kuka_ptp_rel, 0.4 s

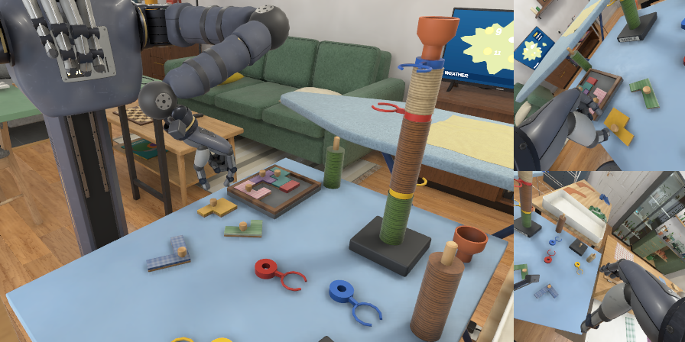R joints 114 38 -79 111 81 -96 72, 497 -110 370, 0 0 -100, 100 0 0, 96, tips 15 -12 123, 21 106 124, 4 106 125, -13 107 122, -28 104 102. L joints 94 22 -113 114 74 -105 163, 442 136 63, 0 0 -100, -33 -94 0, 17, tips 15 -24 124, 15 -69 125, 6 -44 74, -10 -40 66, -21 -39 60. Torso joints 617. Base. Camera 1050 -252 462, -69 57 -46, 63 77 1

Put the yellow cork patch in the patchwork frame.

R: PTP_REL {A1 -0.01, A2 0.20, A3 0.04, A4 0.09, A5 0.03, A6 0.04, A7 -0.08}
L: PTP_REL {A1 -1.86, A2 -2.00, A3 -0.53, A4 -2.08, A5 -1.26, A6 0.49, A7 0.18}
L: GRIP(17.6)
